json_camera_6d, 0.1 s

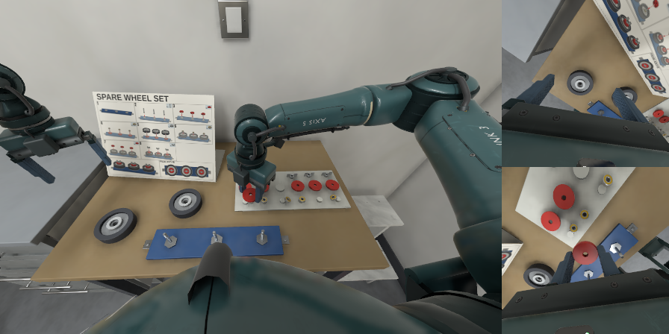R -1 70 458, 0 71 70, 79 43 -43, 44. L -436 4 424, 1 71 70, 86 -36 36, 110. Base. Head -10 45. Camera 483, 0 -71 -70
{"right": {"position": [-0.001, 0.070, 0.458], "rotation": [0.610, -0.555, 0.565, 0.792, 0.429, -0.434], "gripper": 0.044}, "left": {"position": [-0.436, 0.004, 0.424], "rotation": [-0.509, -0.602, 0.615, 0.860, -0.363, 0.358], "gripper": 0.110}, "base": [0.000, 0.000, 0.000], "head": [-0.172, 0.781]}

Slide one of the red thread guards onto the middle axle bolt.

{"right": {"position": [-0.045, 0.099, 0.431], "rotation": [0.610, -0.551, 0.569, 0.792, 0.430, -0.433], "gripper": 0.034}, "left": {"position": [-0.436, 0.004, 0.424], "rotation": [-0.509, -0.601, 0.615, 0.860, -0.363, 0.357], "gripper": 0.110}, "base": [0.000, 0.000, 0.000], "head": [-0.171, 0.781]}
